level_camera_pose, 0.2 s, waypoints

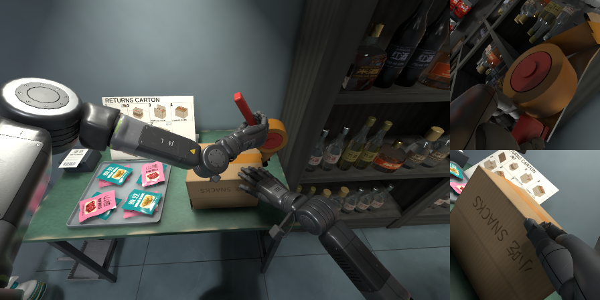R 106 565 359, -21 92 32, -54 -38 75, 30, tips 56 104 75, 27 143 97, 4 154 102, -17 144 98, -40 123 85. L 82 350 498, 8 -7 99, -99 -14 7, 12, tips 25 -36 122, 18 -68 126, 4 -59 125, -12 -52 120, -27 -56 108. Base. Head 2 43. Camera 1466, 0 69 73, 100 0 0
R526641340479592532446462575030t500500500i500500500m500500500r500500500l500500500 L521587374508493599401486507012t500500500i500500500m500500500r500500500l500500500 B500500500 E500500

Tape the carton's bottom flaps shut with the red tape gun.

R527646339483595525445470578014i497492508m501486513r500494507 L524587375508494599404474507000t486467482i502531487m501511495r500499500l500499500 E501500
